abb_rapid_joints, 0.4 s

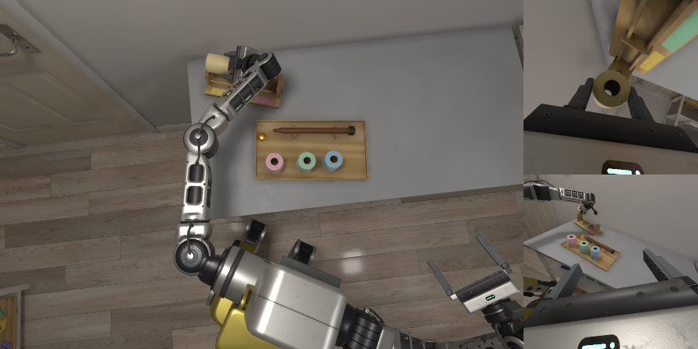R joints -5 59 62 119 -56 87 -45, 317 -348 1140, 61 74 -30, 78 -49 39, 110. L joints 88 27 -89 46 -139 99 -53, 617 423 935, 7 75 -66, -92 -21 -34, 59. Torso joints 339. Base. Camera 187 94 1905, 15 7 -99, 41 -91 -1
T_ROB_R: MoveAbsJ [-5.2,58.7,62.4,119.2,-56.5,87.2,-45.4], vmax, fine, tool0;
T_ROB_R: g_MoveTo 110.0;
T_ROB_L: MoveAbsJ [87.7,27.2,-89.3,45.8,-139.0,98.9,-53.2], vmax, fine, tool0;
T_ROB_L: g_MoveTo 58.8;
Set_torso [338.9];
Set_base [0.0,0.0,0.0];

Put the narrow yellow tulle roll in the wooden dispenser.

T_ROB_L: MoveAbsJ [83.3,26.1,-90.2,43.5,-139.5,94.4,-50.7], vmax, fine, tool0;
T_ROB_L: g_MoveTo 54.0;
Set_base [-0.1,0.0,0.0];
